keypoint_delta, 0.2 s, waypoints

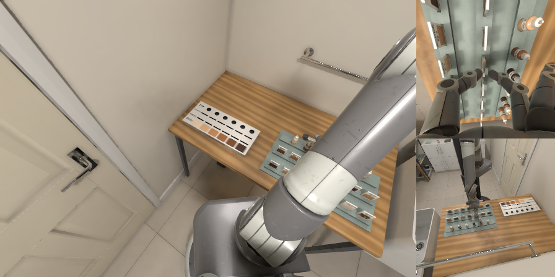R 498 793 403, 7 99 9, 56 -11 82, 11, tips 0 -19 176, 30 122 159, 0 16 178, -30 122 159. Base. Camera 893, 0 84 55, 100 0 0

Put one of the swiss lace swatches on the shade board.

R499509500503500504498501496t500501499i500503497m500501500r500503497 B500500500
